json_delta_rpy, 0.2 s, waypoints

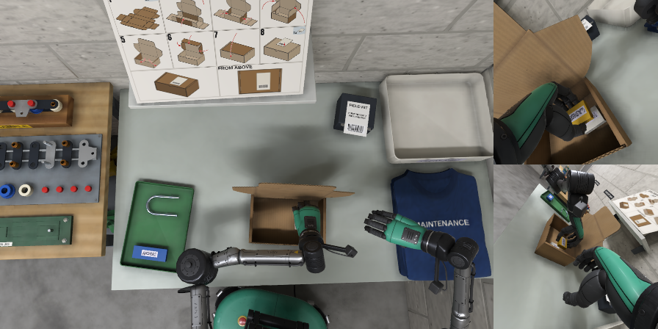R 562 -167 167, 16 20 -97, 9 97 21, 60, tips 15 9 124, 21 84 125, 4 85 125, -13 85 122, -28 87 109. L 552 28 82, 0 0 -100, -99 -17 0, 37, tips 14 -18 124, 21 -70 125, 4 -70 125, -13 -70 122, -28 -67 109. Base. Camera 458 203 1211, 20 5 -98, 22 -98 0

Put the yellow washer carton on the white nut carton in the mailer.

{"right": {"position": {"x": -0.1, "y": 0.0, "z": 0.2}, "thumb": {"thumb_x": 0.0, "thumb_y": -0.1, "thumb_z": 0.0}, "index": {"index_x": 0.0, "index_y": 0.2, "index_z": 0.0}, "middle": {"middle_x": 0.0, "middle_y": 0.2, "middle_z": 0.0}, "ring": {"ring_x": 0.0, "ring_y": -0.3, "ring_z": 0.0}}, "left": {"position": {"x": -0.7, "y": -0.3, "z": -27.4}, "grip": 0.24, "thumb": {"thumb_x": 0.6, "thumb_y": -14.0, "thumb_z": -2.1}, "index": {"index_x": -0.3, "index_y": 8.0, "index_z": -1.7}, "middle": {"middle_x": 0.1, "middle_y": 2.8, "middle_z": -0.7}, "ring": {"ring_x": 0.2, "ring_y": 2.1, "ring_z": -0.4}, "little": {"little_x": 0.1, "little_y": -0.4, "little_z": 0.0}}, "base": {"forward": 0.1, "left": 0.1, "turn_left": 0.0}}
